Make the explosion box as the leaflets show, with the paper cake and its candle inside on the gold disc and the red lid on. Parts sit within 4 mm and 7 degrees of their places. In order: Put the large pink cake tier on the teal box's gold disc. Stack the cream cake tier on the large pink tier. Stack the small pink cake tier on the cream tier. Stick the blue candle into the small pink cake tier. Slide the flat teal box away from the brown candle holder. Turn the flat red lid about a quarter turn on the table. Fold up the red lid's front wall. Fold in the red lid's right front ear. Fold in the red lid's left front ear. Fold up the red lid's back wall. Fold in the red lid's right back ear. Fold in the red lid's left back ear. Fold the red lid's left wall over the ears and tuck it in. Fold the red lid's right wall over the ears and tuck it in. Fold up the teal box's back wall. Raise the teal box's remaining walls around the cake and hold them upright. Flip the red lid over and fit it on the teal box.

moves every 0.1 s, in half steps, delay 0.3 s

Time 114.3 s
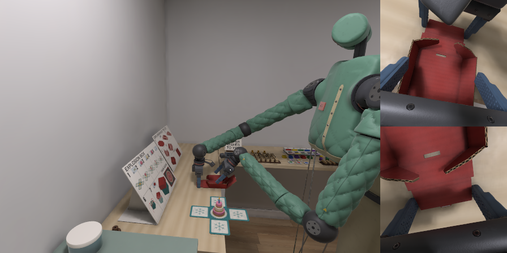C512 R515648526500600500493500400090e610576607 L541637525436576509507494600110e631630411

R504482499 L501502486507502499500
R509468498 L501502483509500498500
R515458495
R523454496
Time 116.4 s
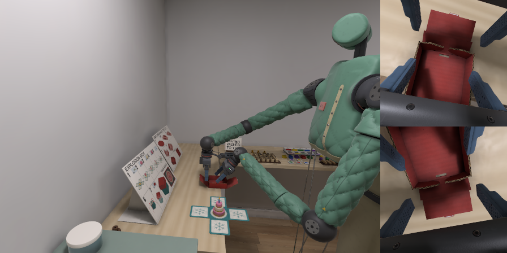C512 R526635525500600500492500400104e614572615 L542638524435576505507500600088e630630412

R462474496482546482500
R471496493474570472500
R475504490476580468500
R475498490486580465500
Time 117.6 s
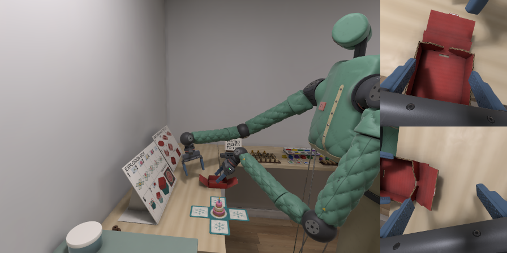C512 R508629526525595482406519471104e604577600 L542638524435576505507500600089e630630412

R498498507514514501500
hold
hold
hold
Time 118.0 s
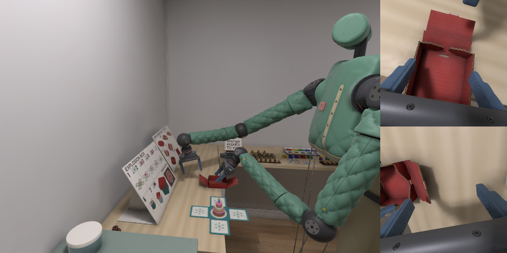C512 R505630530526597497404526507104e599575596 L542638524435576505507500600088e630630412

hold
R500498497
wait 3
R502498496500500500460
R502498496500500500460
R500496497500500500460
R502496499500500500460
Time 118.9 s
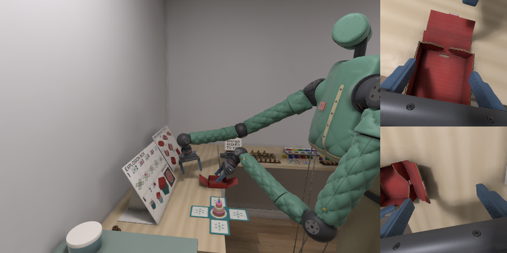C512 R504630530526597498404526507104e599575596 L542638524435576505507500600088e630630412

R502496499500500500461
hold
hold
hold
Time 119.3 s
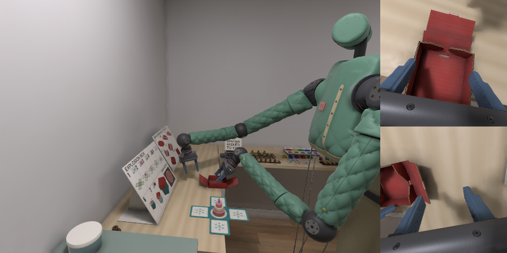C512 R504630530526597498404526507064e599575596 L542638524435576505507500600088e630630412

R503514497
R506542498
R509558498502498499500
R510552497
R519530497
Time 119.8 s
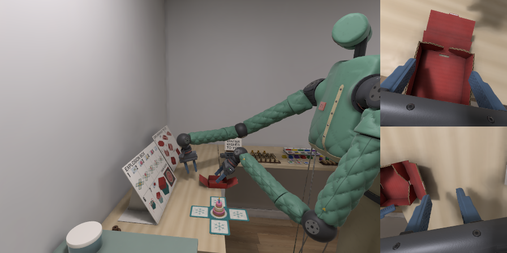C512 R504631530526597498404526507042e599576596 L542638524435576505507500600088e630630412

R534502497
R544482496500500503500
R550474494500500506500
R547474497501500510500
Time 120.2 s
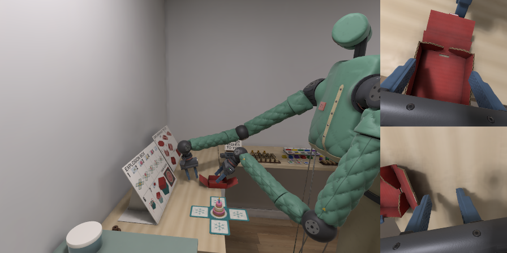C512 R507642530527596499404527506042e601579594 L542638524435576505507500600088e630630412

R537472494500500513500
R534474494501500510500
R534478494
R534486497
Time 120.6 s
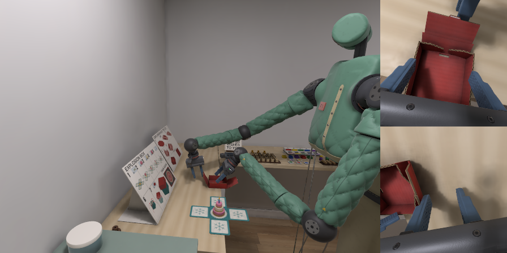C512 R516638529522597499403522507042e608580601 L542638524435576505507500600089e630630412

R533494495500500500500
R531500497
R531506497
R529510497
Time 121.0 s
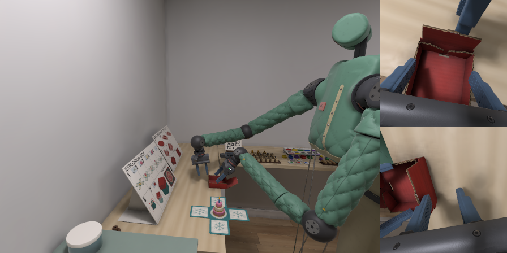C512 R522634529518598499402518507041e613580606 L542638524435576505507500600088e630630412

R527514495e508502503
R523516496500500500500
R519518497501500504500
R511524498501500510500
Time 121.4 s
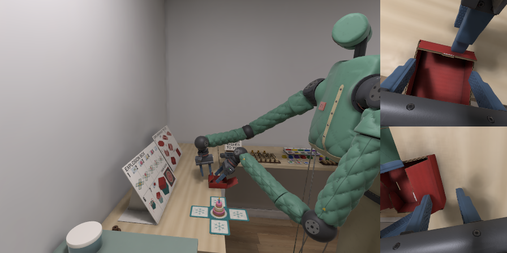C512 R528635528517599499402517507041e616582608 L542638524435576505507500600088e630630412

R507526499502500514500
R502526499502500517500
R502524499502500517500
R502522499502500514500
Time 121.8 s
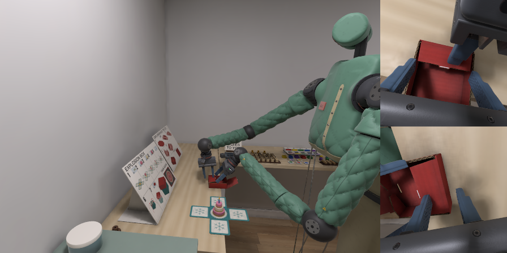C512 R531639528514599499401514507042e619582610 L542638524435576505507500600088e630630412

R502520499501500510500
R499512498
R499504498
hold
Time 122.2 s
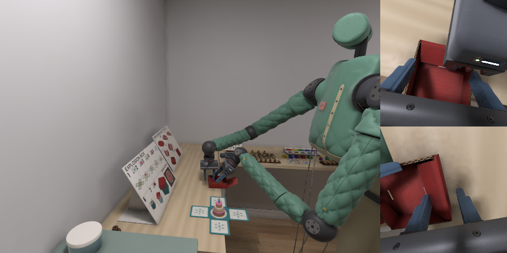C512 R532644528503600500400503507042e624584612 L542638524435576505507500600088e630630412

hold
R500500497501500502467
hold
hold
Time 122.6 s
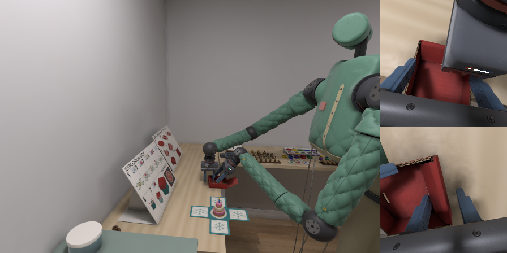C512 R532645528501600500400501507042e624584612 L542638524435576505507500600088e630630412

hold
hold
hold
R504500499498500501497
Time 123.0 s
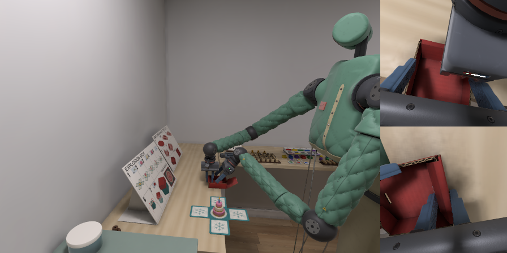C512 R532646528501600500400501507018e624584612 L541638524435576505507500600088e630630412

hold
L500494497
L502466496e482494510
L502454496500498500500e479494513
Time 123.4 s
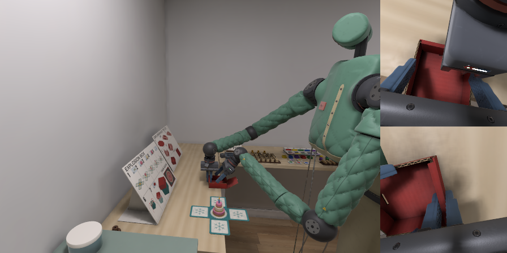C512 R531645528500600500400500507009e624584612 L542638524435576505507500600088e630630412

L503468497
R503500497500500500500
hold
hold
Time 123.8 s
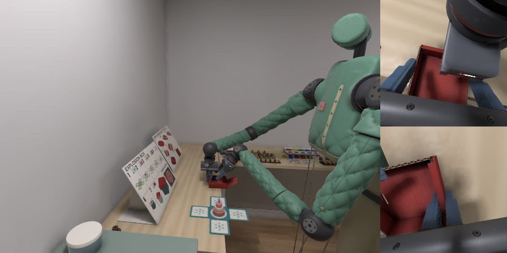C512 R531645528500600500400500507009e624584612 L541632524435576504506500600088e628630412

L517496480500502497460
L535496457502506496460
L552500435504520489460
L558504424507536481500
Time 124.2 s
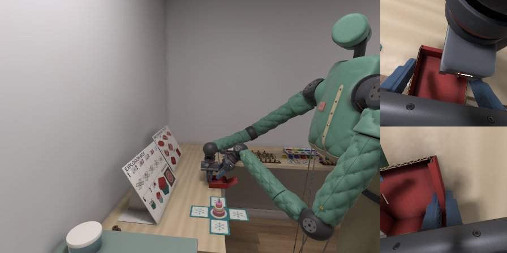C512 R531645528500600500400500507009e624585612 L542632524435576504506500600088e628630413

L550506423510548475500e507492376
L537506429515556477500e490478369
L517504446518564482460
L496500464521568487460
